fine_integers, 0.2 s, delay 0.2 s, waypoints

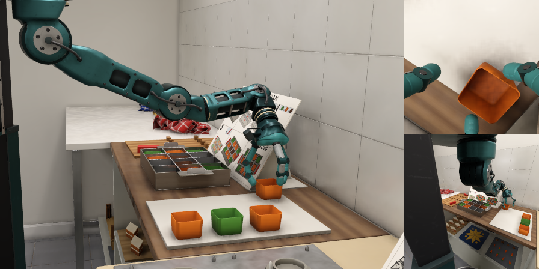R 605 206 64, 11 -24 -97, -41 87 -26, 82, tips 0 -49 152, 43 25 152, -43 25 153. Base. Camera 608 -1002 424, -16 97 -20, 99 16 2
60535,20643,6445,-6617,29895,-3994,8195,0,-4883,15209,4295,2479,15248,-4278,2470,15258,0,0,0

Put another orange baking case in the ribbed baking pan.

60477,20620,6307,-6636,29882,-3970,8207,0,-4899,15210,4284,2427,15129,-4355,2468,15260,34,0,4
